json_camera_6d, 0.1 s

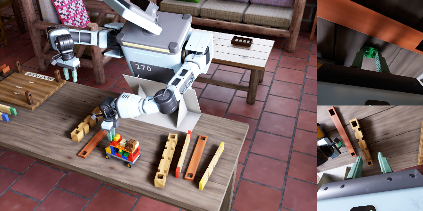R -457 -142 1815, 0 81 58, -88 -27 39, 42. L -256 167 1888, 1 81 59, 30 -56 77, 31. Base. Camera 1244, -2 -81 -58
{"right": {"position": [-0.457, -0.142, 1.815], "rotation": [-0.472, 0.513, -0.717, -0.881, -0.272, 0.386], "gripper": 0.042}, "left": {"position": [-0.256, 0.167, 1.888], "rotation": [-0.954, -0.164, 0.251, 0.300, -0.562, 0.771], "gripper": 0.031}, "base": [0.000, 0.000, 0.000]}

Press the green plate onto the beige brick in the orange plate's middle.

{"right": {"position": [-0.457, -0.141, 1.815], "rotation": [-0.472, 0.513, -0.717, -0.882, -0.272, 0.386], "gripper": 0.042}, "left": {"position": [-0.254, 0.163, 1.885], "rotation": [-0.954, -0.165, 0.250, 0.299, -0.562, 0.771], "gripper": 0.000}, "base": [0.000, 0.000, 0.000]}
